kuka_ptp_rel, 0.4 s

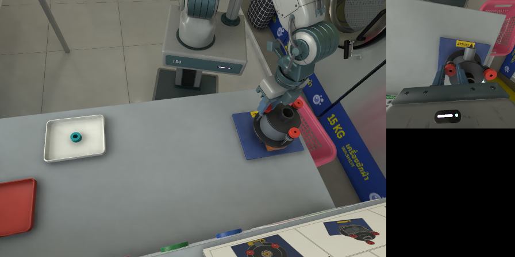R joints 0 19 32 103 -12 61 -173, 485 205 955, 1 0 -100, -48 88 0, 26. Torso joints 415. Camera 844 -38 1463, -46 7 -88, -6 99 11

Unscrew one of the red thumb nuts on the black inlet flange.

PTP_REL {A1 5.22, A2 1.21, A3 6.74, A4 -0.02, A5 -2.80, A6 0.58, A7 0.04}
GRIP(0.0)
